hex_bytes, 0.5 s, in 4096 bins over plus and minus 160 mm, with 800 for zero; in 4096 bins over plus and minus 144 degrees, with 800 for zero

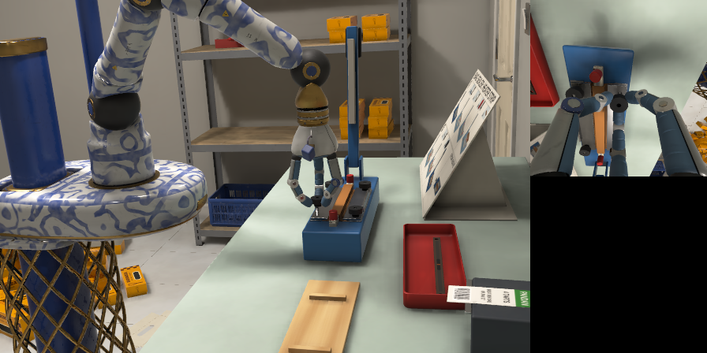R 74 391 1174, 0 100 1, -75 0 66, 20, tips 0 -17 146, 16 10 146, -16 9 146. Base. Camera 1367, -2 28 96, 100 7 0

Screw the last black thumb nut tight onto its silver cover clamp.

7F77FC89D800800800F70800800800800800800800800800800800800
